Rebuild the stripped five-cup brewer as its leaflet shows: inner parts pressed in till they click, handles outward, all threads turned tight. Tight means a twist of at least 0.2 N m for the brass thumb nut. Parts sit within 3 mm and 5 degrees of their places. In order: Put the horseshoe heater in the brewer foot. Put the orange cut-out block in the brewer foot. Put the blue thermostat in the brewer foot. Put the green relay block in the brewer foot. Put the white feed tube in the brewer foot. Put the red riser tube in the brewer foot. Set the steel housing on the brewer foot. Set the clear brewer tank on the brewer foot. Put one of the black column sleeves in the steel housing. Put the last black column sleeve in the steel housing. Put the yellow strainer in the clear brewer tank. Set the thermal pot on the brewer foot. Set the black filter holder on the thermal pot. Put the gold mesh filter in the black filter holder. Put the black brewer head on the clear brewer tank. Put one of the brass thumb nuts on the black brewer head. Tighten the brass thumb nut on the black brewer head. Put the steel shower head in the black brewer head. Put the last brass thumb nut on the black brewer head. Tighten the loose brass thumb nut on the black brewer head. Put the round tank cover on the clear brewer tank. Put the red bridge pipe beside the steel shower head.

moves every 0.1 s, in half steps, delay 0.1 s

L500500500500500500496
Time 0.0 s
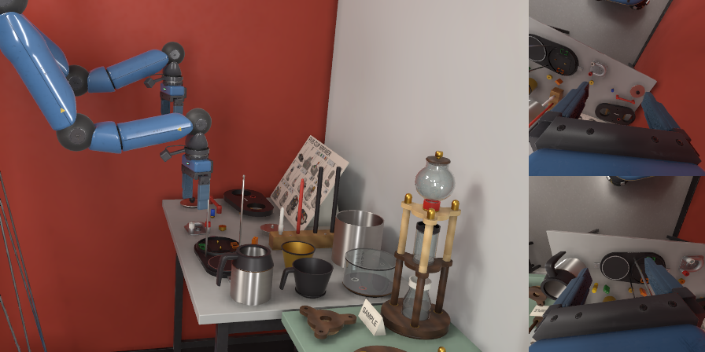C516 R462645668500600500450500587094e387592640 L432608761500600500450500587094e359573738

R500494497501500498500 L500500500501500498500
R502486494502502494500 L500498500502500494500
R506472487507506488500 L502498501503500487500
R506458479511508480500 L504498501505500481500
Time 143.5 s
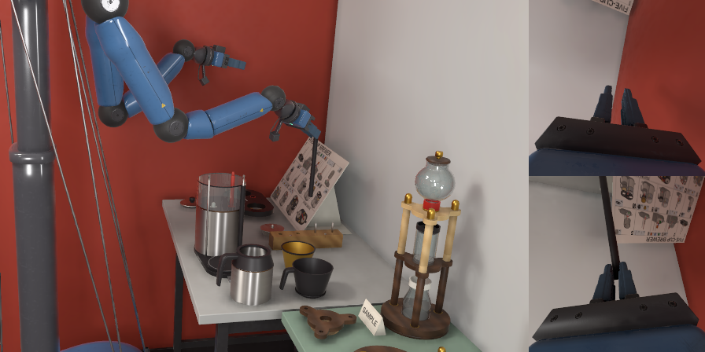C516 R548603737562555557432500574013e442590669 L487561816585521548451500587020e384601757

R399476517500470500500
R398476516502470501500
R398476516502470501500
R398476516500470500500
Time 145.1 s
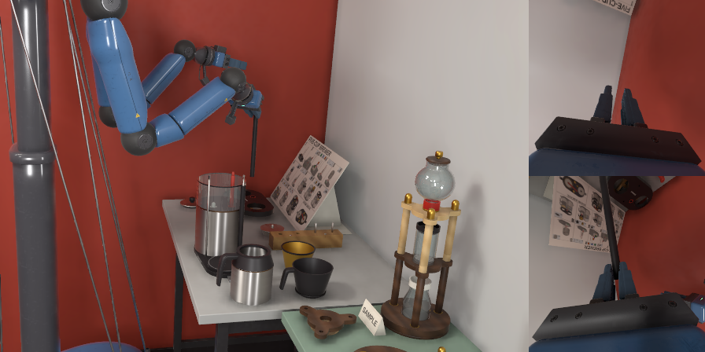C516 R502592741531555578407500537013e424598660 L490561813586521546452500588020e385601756

B519457455
B521449448
B523446444
B523446444
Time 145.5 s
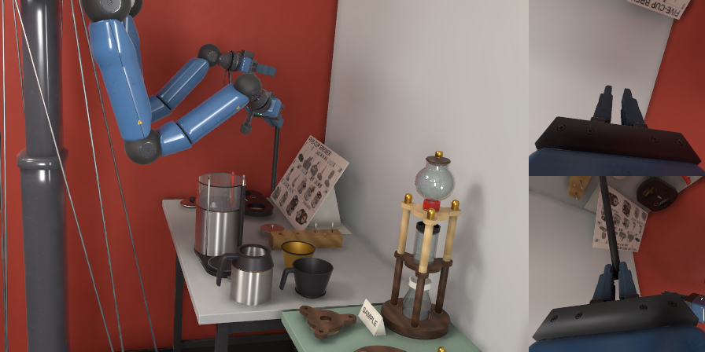C516 R521592705541554573413500550013e430598638 L519562777592521534465500594020e404601739

B520451448
B517459456
B513469466
B508481479
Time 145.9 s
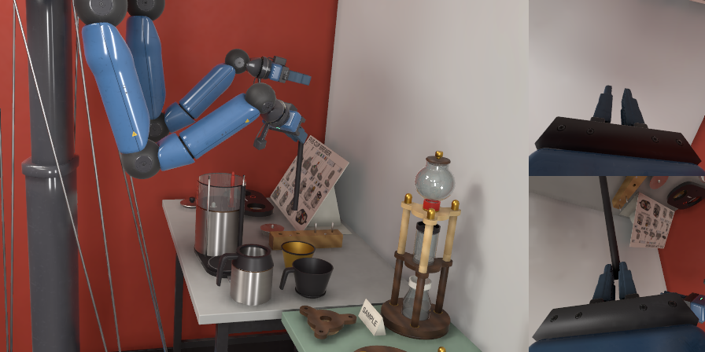C516 R534592662552554566421499562013e434598610 L543561734596521520480499598020e424601714

R497498510498500499500 B503493492
hold
hold
hold
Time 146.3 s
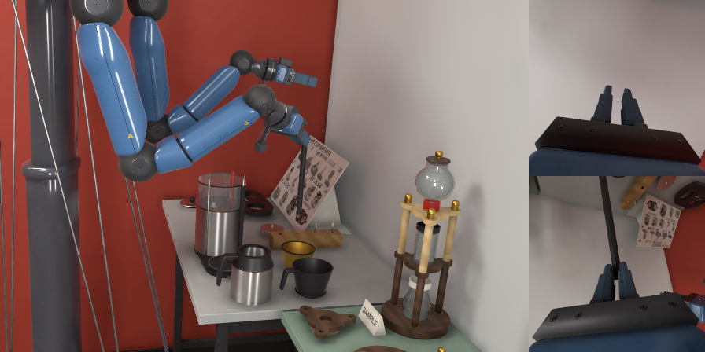C516 R535592656554554565423500564013e434598603 L545561727596521518482499598020e428601707

R500500497
hold
hold
hold
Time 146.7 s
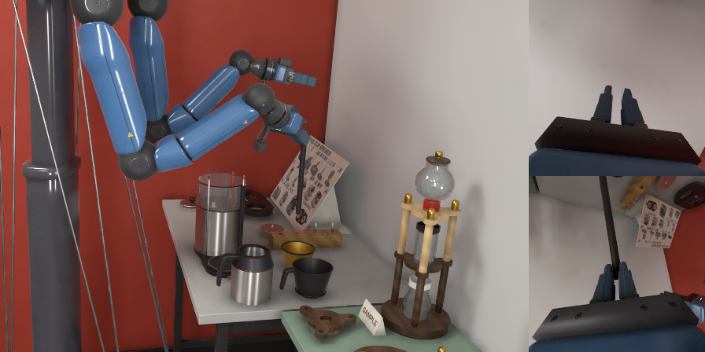C516 R534592657554554565423500564013e434598604 L545561729596521517482500598020e428601708

hold
hold
R488494508500498500500
R476490511500494500500
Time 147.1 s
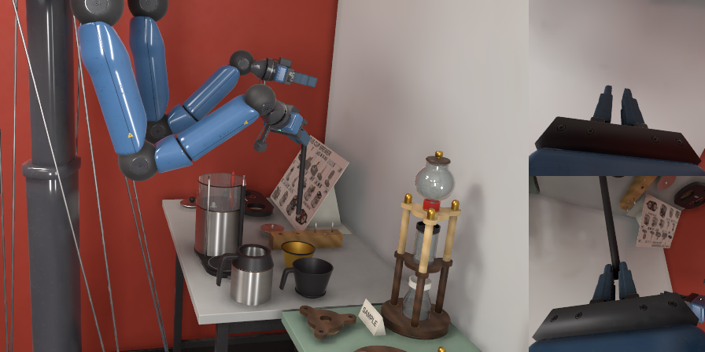C516 R534592657554554565423500564013e434598603 L545561729596521517482500598020e428601707

R459484519500486500500
R442478528500480500500
R426472538500476500500
R415468545500474500500
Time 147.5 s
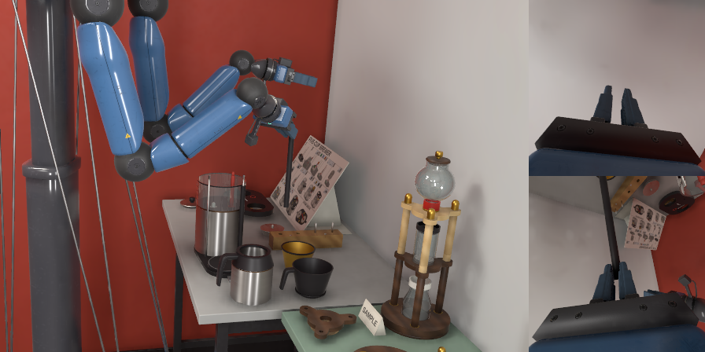C516 R524588662546554570416500555013e432599604 L545561728596521517482500598020e428601708

R411466547500472500500
R411466547500472500500
R411466544500472500500
R412466542502472501500
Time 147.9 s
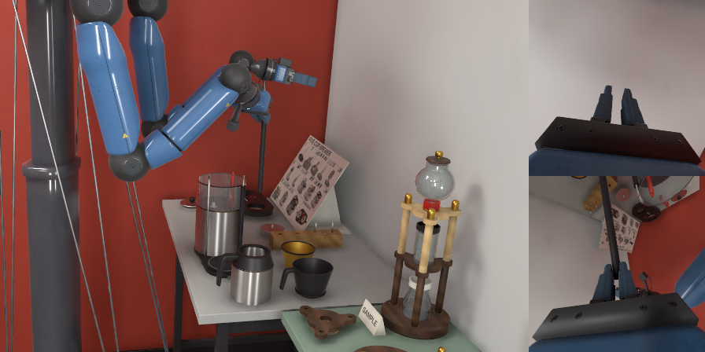C516 R505581672531555578407501537013e429599605 L545561729596521517482500598020e428601708

R412468542502472501500
R411468544500472500500
R412468542500472500500
R416470541500474500500
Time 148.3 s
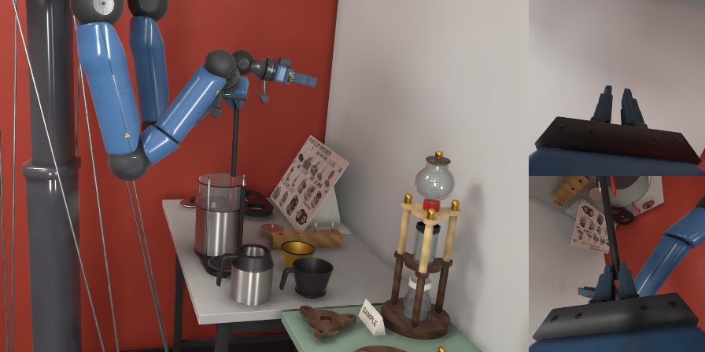C516 R485574682514554583401501517013e428599607 L545561729596521517482500598020e428601708

R428480535500478500500
R445494527502482501500
R466508517502488501500
R482518506500494500500
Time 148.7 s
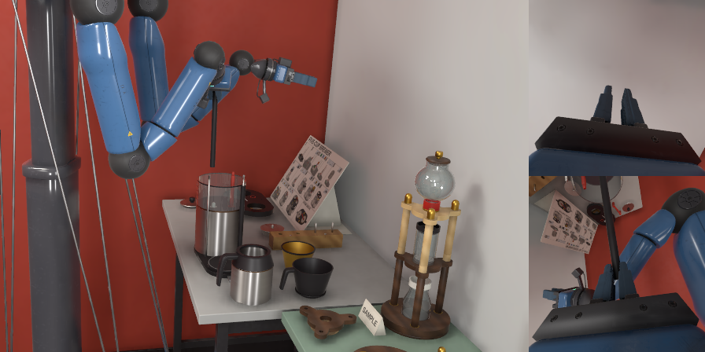C516 R472570688502554584400500503013e427599609 L545561729596521517482500598020e428601708

R493518502
R499512502
R500506500
hold
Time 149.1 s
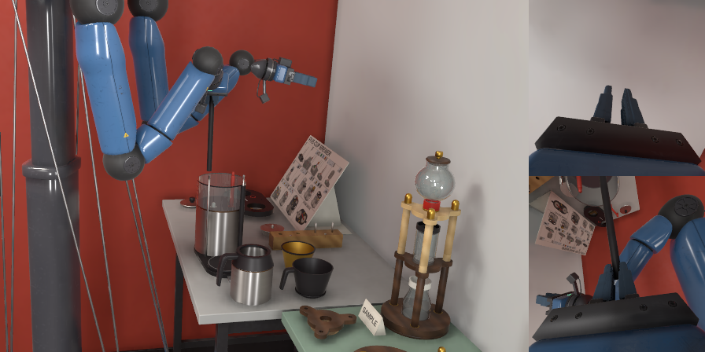C516 R470574689500554584400500500013e425600608 L545561729596521517482500598020e428601708

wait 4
R498498499
hold
R500498500
hold
hold
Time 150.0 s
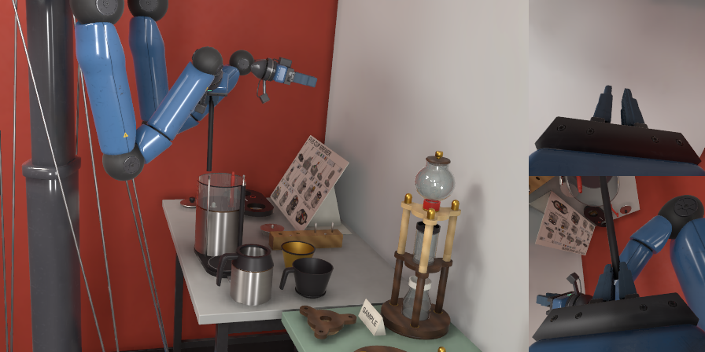C516 R470574689500554584400500500013e424600608 L545561729596521517482500598020e428601708

R501502498
R501504496
R502506494
R502510494
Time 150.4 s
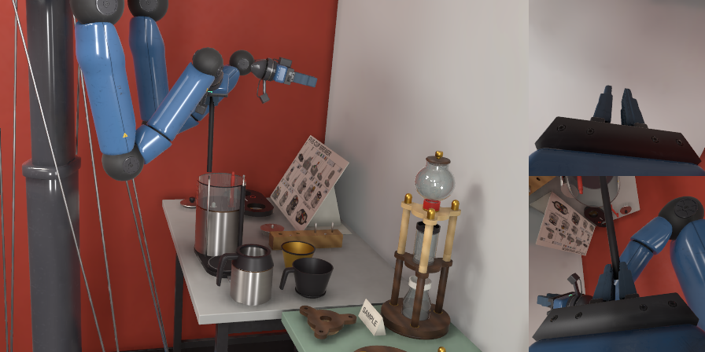C516 R470575689500554584400500500013e424600607 L545561729596521517482500598020e428601708

R504514495
R503516497
R500516500
R500516500
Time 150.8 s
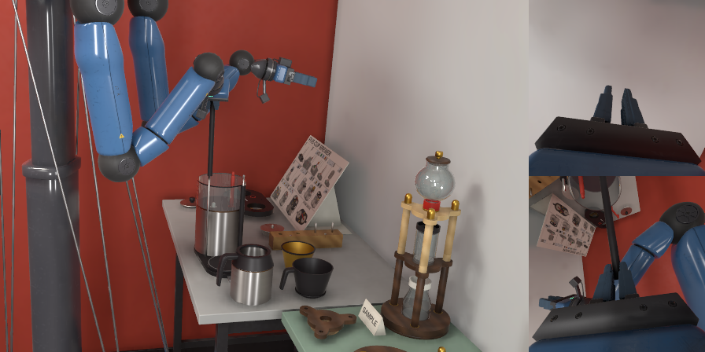C516 R470578688500554584400500500013e422600606 L545561729596521517482500598020e428601708

R500510500
R500506500
hold
hold
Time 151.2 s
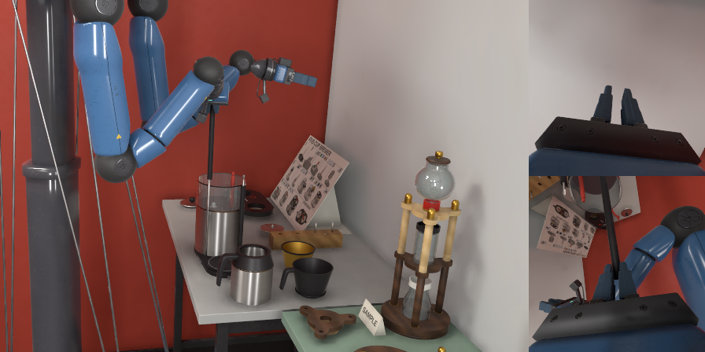C516 R470580688500554584400500500013e421600605 L545561729596521517482500598020e428601708

hold
R498514499500504500500
R498530499500506500500
R498552499500510500500
R498572499500514500500
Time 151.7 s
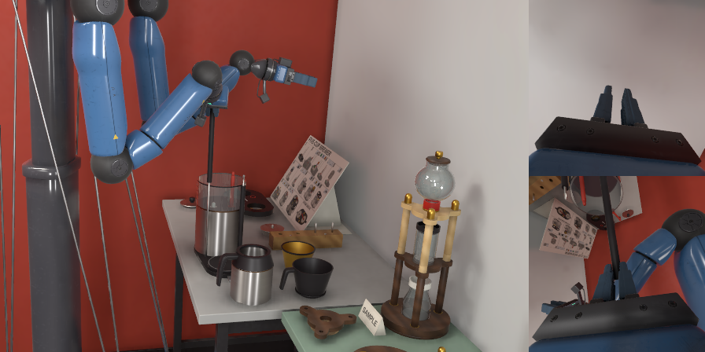C516 R470583688502554584400500502013e418601603 L545561729596521517482500598020e428601708

R498584499500514500500
R498590499500516500500
R500590500500516500500
R501590498500516500500
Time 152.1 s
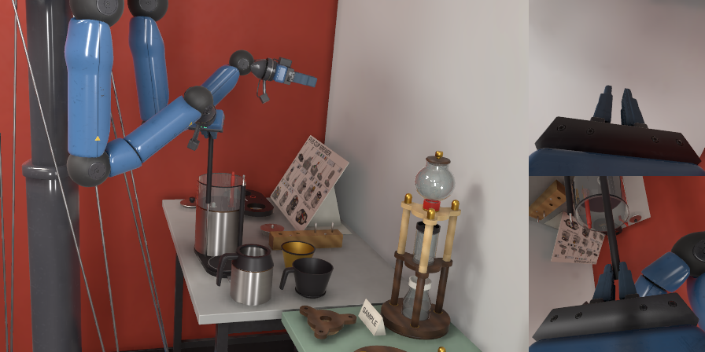C516 R470601688511554583401500513013e406601594 L545561729596521517482500598020e428601708

R501590498500514500500
R498588499500514500500
R498584499500510500500
R498580499500506500500
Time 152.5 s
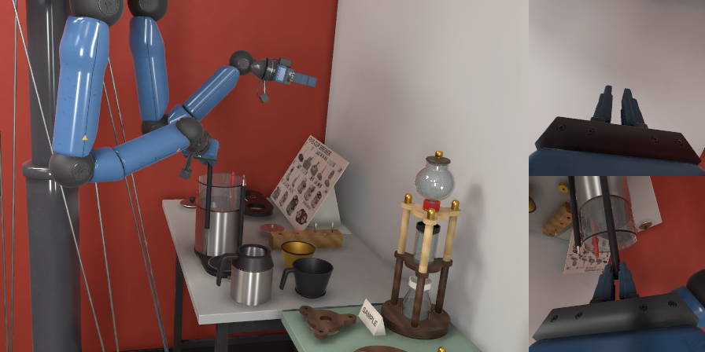C516 R470621688520554582403500524013e399599587 L545561729596521517482500598020e428601708

R500570500
R501560498
R501546498
R501532498
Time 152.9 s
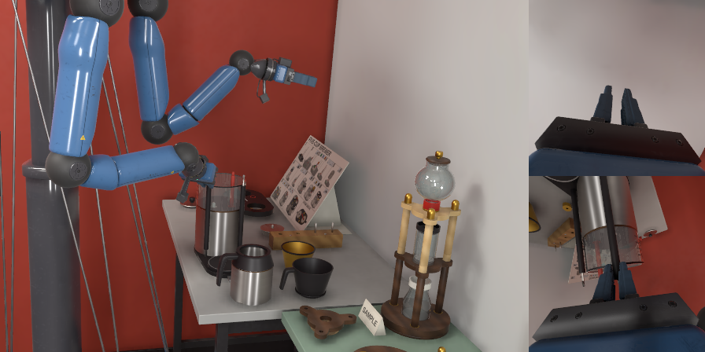C516 R470637688522554581404500526013e398599586 L545561729596521517482500598020e428601708

R501518498
R500508497
R500504497
hold
